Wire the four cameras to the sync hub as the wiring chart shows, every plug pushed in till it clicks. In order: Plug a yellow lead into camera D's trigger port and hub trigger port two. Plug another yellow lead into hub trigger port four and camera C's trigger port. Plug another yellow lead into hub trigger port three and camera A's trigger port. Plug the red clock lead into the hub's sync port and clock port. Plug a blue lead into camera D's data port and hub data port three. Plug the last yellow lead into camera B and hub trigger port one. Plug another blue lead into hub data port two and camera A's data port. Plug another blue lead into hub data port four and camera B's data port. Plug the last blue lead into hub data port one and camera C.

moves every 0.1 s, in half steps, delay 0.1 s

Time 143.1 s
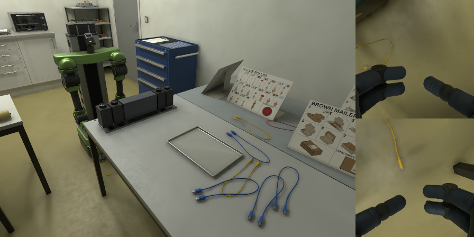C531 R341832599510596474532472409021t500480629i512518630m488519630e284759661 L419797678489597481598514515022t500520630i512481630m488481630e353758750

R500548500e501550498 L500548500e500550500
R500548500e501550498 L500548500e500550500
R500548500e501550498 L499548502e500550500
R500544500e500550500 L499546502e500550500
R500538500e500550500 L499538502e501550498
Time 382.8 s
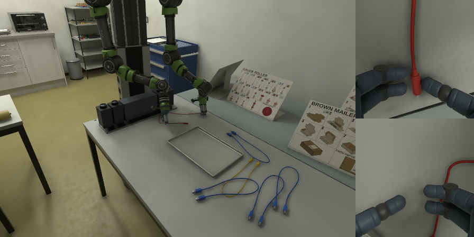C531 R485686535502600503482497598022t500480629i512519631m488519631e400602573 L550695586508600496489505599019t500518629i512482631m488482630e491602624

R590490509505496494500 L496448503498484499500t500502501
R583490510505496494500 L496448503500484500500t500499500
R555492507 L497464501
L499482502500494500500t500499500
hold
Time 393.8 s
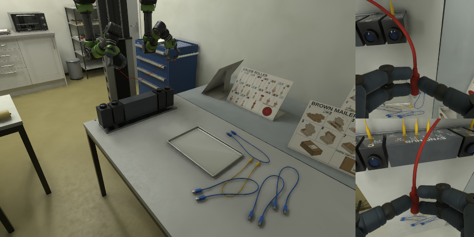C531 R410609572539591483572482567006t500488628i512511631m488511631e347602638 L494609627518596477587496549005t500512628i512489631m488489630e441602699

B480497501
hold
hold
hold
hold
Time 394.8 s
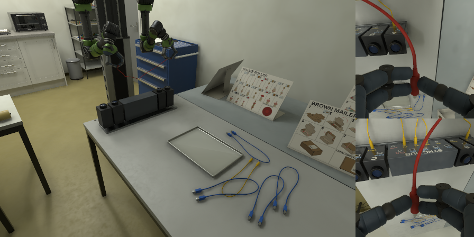C531 R406609579538591484572482567006t500488628i512511631m488511631e341602645 L489609635518596477587496550005t500512628i512489631m488489630e436602706

R434514504504502514500 L441508474499520506500
R423536507508504518500 L425520474495522513500
R431574512515504522500 L410538472489518519500
R450610515519502523500 L404554471483514525500
R472634516519502520500 L402568465484510528500t500495498i500505497m500504498
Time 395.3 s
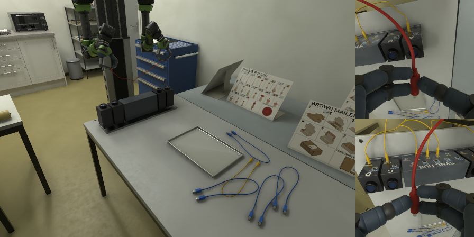C531 R393615580529595488575486565006t500488628i512511631m488511631e336602651 L476612629509596473592502538005t500512628i512489631m488489630e436602710

R488644516517500514500 L404576462486508529500t500494497i500506497
R500648516513500510500t500505498m500496498 L406578458490506529500
R508648514513500505500i500495498 L407578457492508526500
R512646511511500501500t500506497m500495497 L406578456497508521500
R517642507509500500500 L406578456500510516500
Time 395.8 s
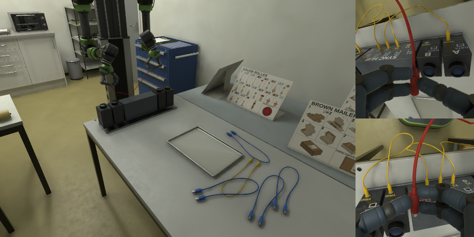C531 R390646583518598500576486563005t500488628i512511631m488511631e333601654 L455628620488593465592524532005t500511628i512489630m488490630e437601715

R522634501504498500500 L411574459502508513500
R526622494503498499500 L418568463504508509500
R527602485 L428558468505504507500
R525584480501498498500 L440546473504504505500
R523564476 L454536481
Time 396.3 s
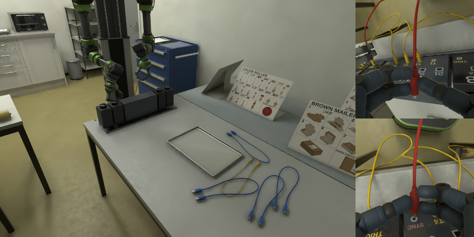C531 R395676583518598505576483563005t500489628i512511631m488511630e337602649 L435644611478592468591531527005t500511628i512489630m488490630e440602709

R517546478 L464526486503502502500
R511524485 L478516494t500496498i500505497
R506510494 Lt500497499i500504498m500503499
Rt500504498i500496498m500497499 L497500501
hold
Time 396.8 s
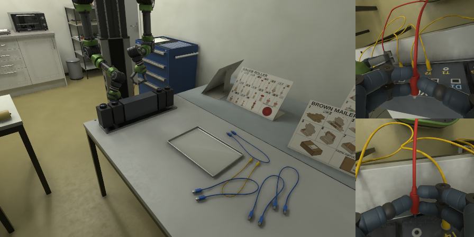C531 R399685578518598506575482563005t500489628i512511631m488511630e343602644 L428650608476592470591532527005t500511628i512489630m488490630e440602705

R499498502
hold
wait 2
L502498501
hold
hold
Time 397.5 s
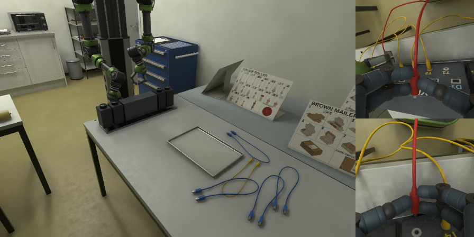C531 R399686578518598506575482563005t500489628i512511631m488511631e343602644 L428650608476592470591532527005t500512629i512489630m488490630e440602704

hold
R504498493
R510498487499498502500
R515498481501496503500
R516498479501494503500
R517498478502494501500
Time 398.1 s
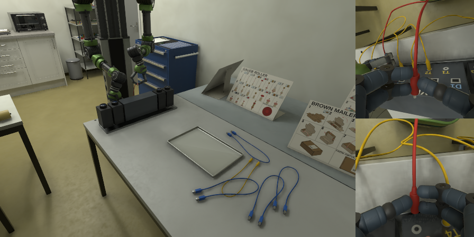C531 R400685577518598505575483564005t500489628i512511631m488511631e345602642 L428650608476592470591532527005t500512629i512489630m488490630e440602704

R515498478
R512498484500496500500
R509498489
R507498492
R506498494
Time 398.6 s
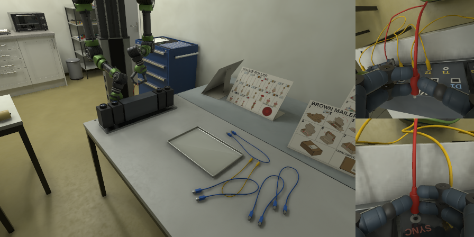C531 R403685572517598507573483567005t500489628i512511631m488511631e349602638 L428650608476592470591532527005t500512629i512489630m488490630e440602704

R505498496
R505498496
hold
Ri500495498m500496498
Rt500505497i500495497
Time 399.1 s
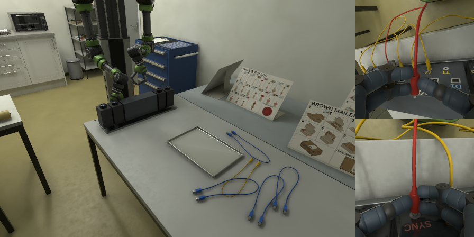C531 R404685571516598507573483567005t500489628i512511631m488511631e350602637 L428650608476592470591532527005t500512629i512489630m488490630e440602704

Rt500506497i500494497m500495497
hold
Rt500507496i500493497m500494497
R505498496t500510494i500491495m500492496
R507498492m500491495
R509498489i500490494
R510498487t500510494
hold
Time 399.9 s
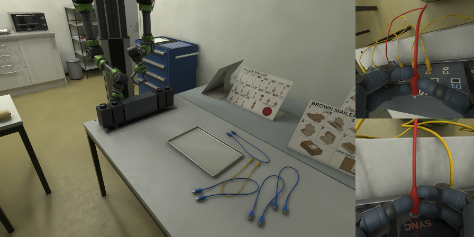C531 R405686570516598507573483567004t500490628i512511631m488510631e351602637 L428650608476592470591532527005t500512629i512489630m488490630e440602704

hold
hold
R507498492
hold
hold
hold
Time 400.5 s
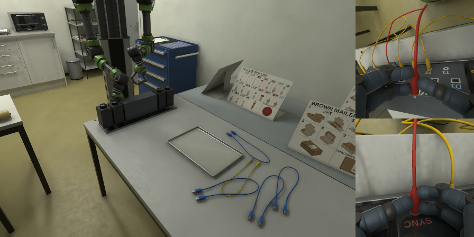C531 R405686570517598507573483567004t500490628i512511631m488510631e351601636 L428650608476592470591532527005t500512629i512489630m488490630e440602704

Lt500496498i500503499
R505496496t500507496i500492496m500493497
R503496499t500503499i500497499m500498499
R499498502t500499500i500501500m500501500
R498498503t500498500i500502500m500502500
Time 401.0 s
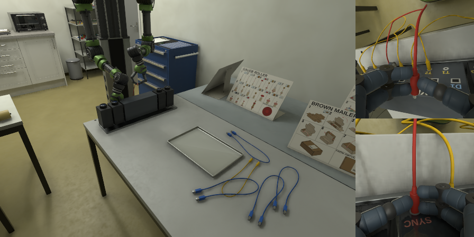C531 R405685570517598507573483567005t500489628i512511631m488511631e351601636 L428650608476592470591532527005t500512629i512489631m488490630e440602704

R498496503t500497499i500503499m500503499
R495484504t500496500i500504500m500504500
R490468510t500495501i500504500m500505500
R480448523i500503500
R466432536m500502500
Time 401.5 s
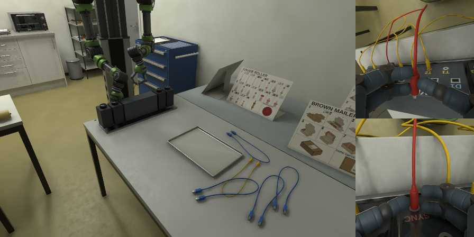C531 R404682570517598507573483567015t500484628i512516631m488516631e350602637 L429650608476592470591532527005t500512629i512489631m488490630e440602704

R441422535t500499501
R416418526499500502500 L497500501500498500500
R392418508 L486504492501494498500
R379420494 L471508479504490498500
R376424483499500502500 L452520459509482496500
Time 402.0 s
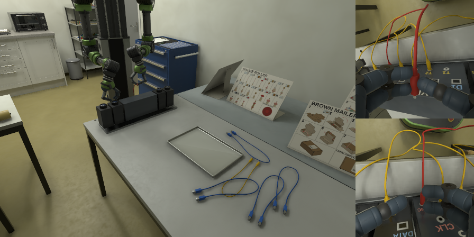C531 R388665575516598506573484567018t500482629i512517631m488517631e338602649 L427650607477593470591532529005t500512629i512489631m488490630e440602704

R381430479498500503500 L440532440516474495500
R393440478 L424544423516468495500
R405448481498500503500 L417552411515464497500t500495497i500505498
R421456485 L419554412515466497500t500494496m500504498
R438462488496500502500 L431554419519470499500i500506497
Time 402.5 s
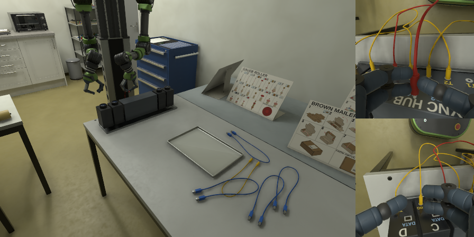C531 R364651571516599505573485567018t500482629i512517631m488517631e336601659 L413659592486596476583525551005t500512628i512489631m488489630e433600682

R462476494 L452552434517480498500
R482488499 L472550447513488498500
L493546464t500496498m500504498
L505538475
L509524489
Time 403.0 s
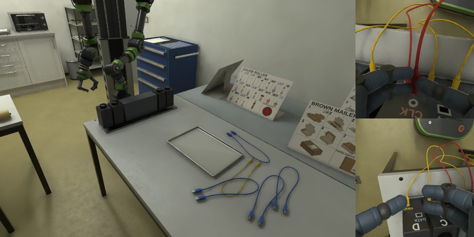C531 R358647569515599504573486567018t500482629i512517631m488517631e338601661 L404671578490598484576517563003t500510627i512490631m488490630e424591656

hold
L502502501
hold
hold
hold
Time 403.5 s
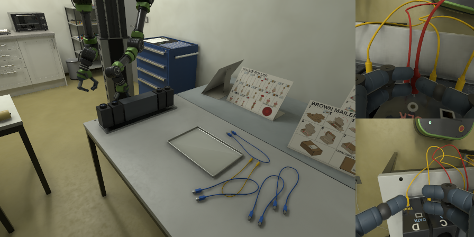C531 R358647569515599504573487567018t500482629i512517631m488517631e338601661 L405673577490598484576518562003t500510627i512490631m488490630e423589653

hold
R502498504
R504498505
Lt500497499i500506496m500505497
hold
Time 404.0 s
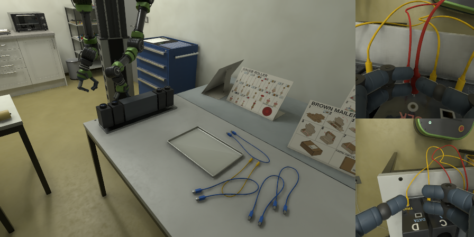C531 R358647570515599504573487567018t500482629i512517631m488517631e337601661 L405673577490598484576518562003t500510627i512490631m488490630e423589653

hold
hold
L504496500499502497500
L506494497498504496500
L507492495496504495500
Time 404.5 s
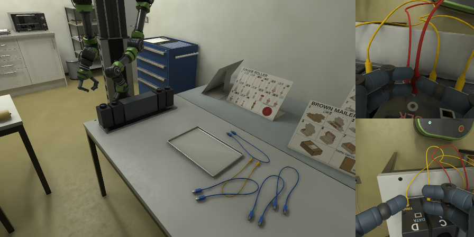C531 R358647570515599504573486567018t500482629i512517631m488517631e337601661 L406673577491598484577517562003t500510627i512490631m488490630e423589653

L507492495496504495500
L510494494
L511496493
L509498492498500499500
L508498493
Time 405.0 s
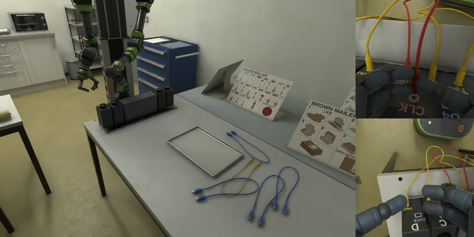C531 R358647570515599504573486567018t500482629i512517631m488517631e337601661 L407672575493598482578517560003t500510627i512490631m488490630e423589653

L507498495
L505498496
L504498498
Lt500497499i500502500
L502498501t500497499m500502500
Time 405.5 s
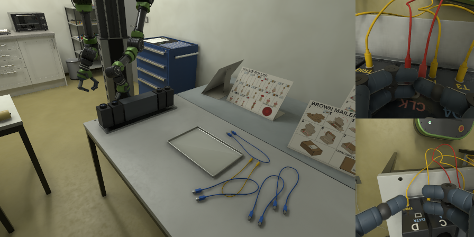C531 R358647570515599504573486567018t500482629i512517631m488517631e337601661 L408672574493598482578517560000t500507626i512495627m488494628e423588652

Lt500499503i500501503m500502503
hold
Lt500502502i500499501m500499501
Lt500497498i500503498m500502498
Lt500494496i500505497m500504497
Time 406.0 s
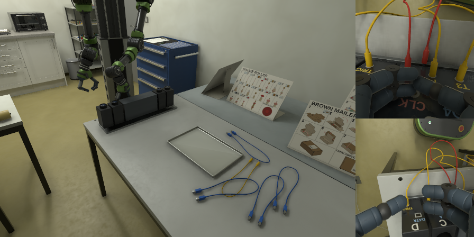C531 R358647570515599504573486567018t500482629i512517631m488517631e337601661 L409672574493598482578517560000t500507629i512495630m488495630e424588652

hold
Lt500497499i500503499m500502499
Lt500501501i500500501m500500501
hold
hold
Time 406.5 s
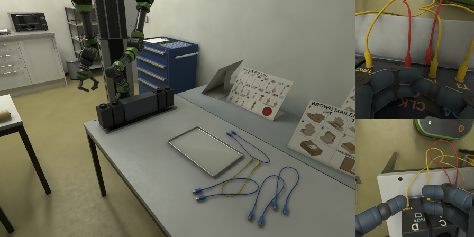C531 R358647570515599504573486567018t500482629i512517631m488517631e337601661 L409672574493598482578517560000t500505628i512497630m488496630e424588652

Lt500499500
hold
Rt500498500i500502500m500502500 L495494509t500500499i500500499m500499500
L484486521t500505500i500494500m500494500
R503502506 L484474539t500512501i500489500m500489500
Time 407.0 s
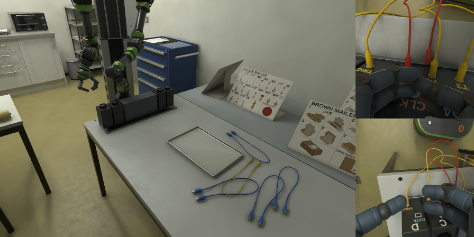C531 R358647570515599504573486567020t500481629i512518631m488518631e337601661 L408672574493598482578517560000t500506628i512496630m488495630e424588652

R508508518497500498500 L504464566t500513502i500486501m500487501
R520518534492502498500 L538456586495502502500t500510501
R537530553489502496500 L579454600489506503500m500494500
R556544568484504496500 L609454603486508504500i500497500
R570556583481504494500 L625454601488510500500
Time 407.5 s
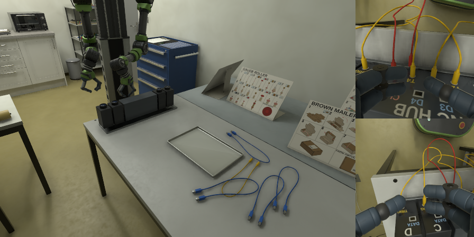C531 R362651575516599499573488567022t500480630i512519631m488519631e334599666 L414663589491597478579520558021t500520630i512482631m488482631e429597671

R577566595479504493500 L629456596494508499500
R579572600478504490500 L630456595500506496500
R575578598478506490500 L629458592506504494500
R571584593478506490500 L628458594508502493500
R565588583477504492500 L629458592510500494500
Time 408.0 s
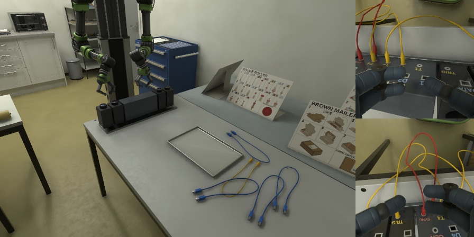C531 R379666595521596482576496565022t500480629i512519631m488519631e314595668 L443654610491597476582521553022t500520630i512481631m488481630e439602698

R555592566479504493500 L631458593513498498500
R542592544485504494500 L631458593513496498500
R534586521491502495500 L631458593512496500500
R525572505 L629458594
R517556494 L625458592505500498500
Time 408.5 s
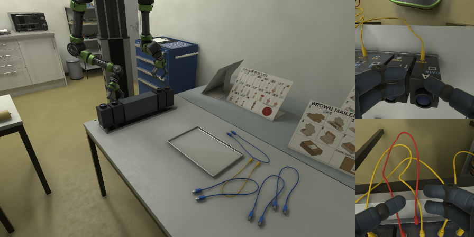C531 R390686606524592469577501563022t500480629i512519631m488519631e313597651 L471644630491598484582516555022t500520630i512481631m488481630e436602710

R509538492 L618460588504502498500
R505520496 L607464579
R501508498 L592470568502502497500
L577476555502502497500
L555482541502502497500
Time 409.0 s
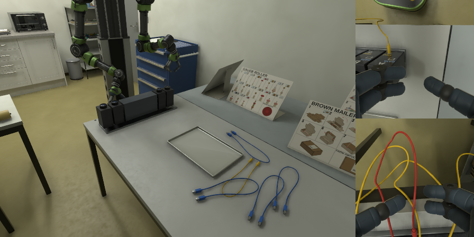C531 R392693605525592469577500564022t500480629i512519631m488519631e319599650 L495636648491599485582516555022t500520630i512481631m488481630e430601709

L533490523
hold
L502498504
hold
hold
hold
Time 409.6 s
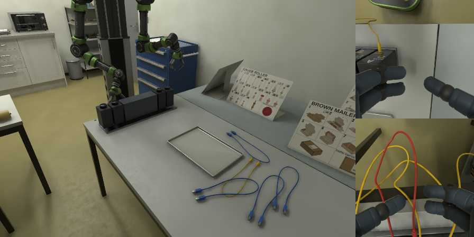C531 R392693605525592469577500564022t500480629i512519631m488519631e319599650 L501635652492599486583514554022t500520630i512481631m488481630e430602707

hold
R499500502
R497500501
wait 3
R501512498
R504528493
R510544487
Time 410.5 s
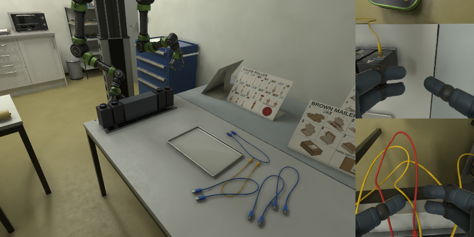C531 R392694604524592469577501564022t500480629i512519631m488519631e319599650 L500635652492599486583514554022t500520630i512481631m488481630e430602707

R516552484503500499500
R516550484
R514540487
R507524492
hold
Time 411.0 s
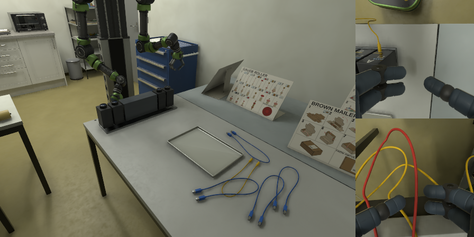C531 R395704601525592471577499563022t500480629i512519631m488519631e328601649 L501635652492599486583514554022t500520630i512481631m488481630e430602707

hold
R499500502t500504500i500496500m500495500
Rt500505500i500495500
Rt500505500i500495500m500495500
Rt500505500i500495500m500495500
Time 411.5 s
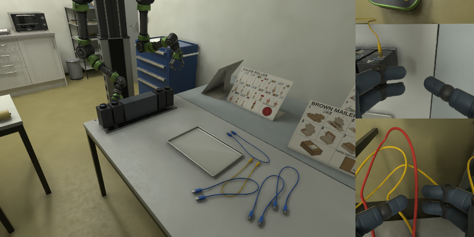C531 R395705601525592471577500563016t500483629i512517631m488516631e329601648 L501635652492599486583514554022t500520630i512481631m488481630e430602707

Rt500505500i500495500m500495500
Rt500505500i500495500m500495500
Rt500505500i500495500m500495500
Rt500505500i500495500m500495500
Rt500505500i500495500m500495500
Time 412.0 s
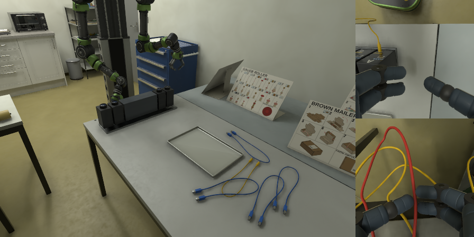C531 R395705601525592471577500563001t500491630i512509631m488509631e329601648 L501635652492599486583514554022t500520630i512481631m488481630e430602707

Rt500505500i500494500m500494500
Rt500501499i500494499m500494499
Ri500493498m500493498
Rt500506496i500496497m500496497
Rt500510495i500495496m500495496
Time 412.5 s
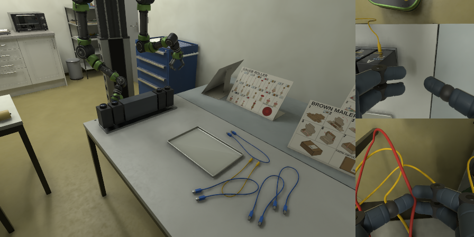C531 R395705601525592471577500563000t500490631i512505632m488504632e329601648 L501635652492599486583514554022t500520630i512481631m488481630e430602707

Rt500513493i500493495m500493495
Rt500511493m500493495
hold
hold
hold
